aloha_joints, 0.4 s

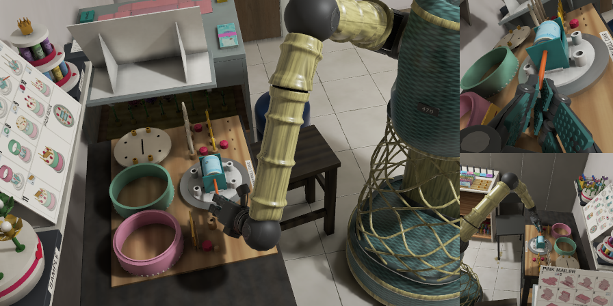R joints 126 -4 8 90 -58 -85 15, 754 -309 70, -26 -86 -44, -58 50 -64, 6. Torso joints 520. Camera 1337 366 1104, -50 -52 -69, -64 76 -11
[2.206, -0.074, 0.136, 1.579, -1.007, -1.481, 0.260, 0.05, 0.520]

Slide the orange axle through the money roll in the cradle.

[2.230, -0.052, 0.120, 1.641, -1.027, -1.450, 0.280, 0.00, 0.519]
